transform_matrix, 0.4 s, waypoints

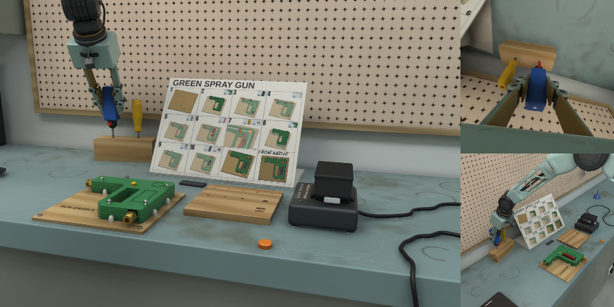R 1119 316 173, 49 9 -87, -17 98 0, 41. Camera -65 -395 349, 94 25 -24, 26 -97 1
matrix: -0.852 -0.174 0.493 1.119 -0.151 0.985 0.087 0.316 -0.501 0.000 -0.866 0.173; gripper: 0.041

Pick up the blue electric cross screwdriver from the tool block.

matrix: -0.853 -0.174 0.492 1.091 -0.151 0.985 0.087 0.311 -0.499 0.000 -0.866 0.250; gripper: 0.031
